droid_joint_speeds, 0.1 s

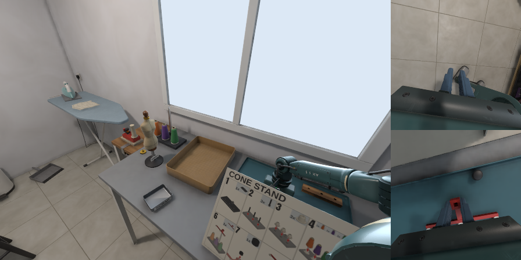R joints 44 65 -71 68 -91 68 -126, 403 -482 821, -10 13 -99, 81 58 -1, 21. L joints -20 12 2 32 -90 12 -55, 61 353 487, 21 -1 -98, 49 -86 12, 15. Torso joints 497. Base. Camera 114 -29 1449, 81 -28 -51, -33 -95 0

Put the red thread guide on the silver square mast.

[0.08, 0.16, 0.04, 0.25, 0.00, 0.13, 0.11, 0.86, 0.01, -0.01, 0.02, -0.01, 0.02, 0.01, -0.04, 0.86, 0.001, 0.000, 0.000, 0.00]
